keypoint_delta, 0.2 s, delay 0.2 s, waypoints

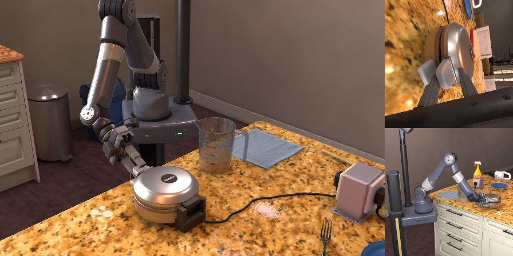R -137 599 1002, 65 41 -64, 30 -91 -28, 36. Camera 682, 1 43 90, 100 -2 0

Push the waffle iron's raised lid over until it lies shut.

R479495522501497500499505502
